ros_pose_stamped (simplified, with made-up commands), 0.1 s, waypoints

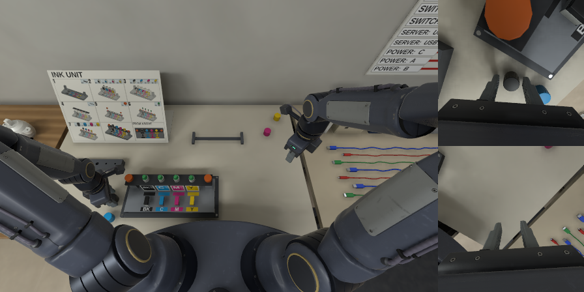R 375 -246 973, 0 0 -100, 68 -73 0, 35. L 282 390 822, 0 0 -100, -90 -43 0, 44. Base. Head 0 57. Camera 42 0 1546, 54 0 -84, 0 -100 0
right_pose: {position: {x: 0.3753, y: -0.2456, z: 0.9725}, orientation: {x: 0.930, y: 0.368, z: -0.002, w: 0.002}}
right_gripper: {position: 0.0352}
left_pose: {position: {x: 0.2818, y: 0.3897, z: 0.8220}, orientation: {x: -0.846, y: 0.534, z: 0.001, w: 0.000}}
left_gripper: {position: 0.0443}
base: {forward: 0.0000, left: 0.0000, turn_left: 0.000}
head: {pan: -0.002, tilt: 0.999}

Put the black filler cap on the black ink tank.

right_pose: {position: {x: 0.3755, y: -0.2457, z: 0.9726}, orientation: {x: 0.930, y: 0.368, z: -0.002, w: 0.002}}
left_pose: {position: {x: 0.2818, y: 0.3897, z: 0.8220}, orientation: {x: -0.846, y: 0.534, z: -0.002, w: -0.001}}
left_gripper: {position: 0.0063}
base: {forward: 0.0008, left: -0.0007, turn_left: -0.001}
head: {pan: -0.002, tilt: 0.988}
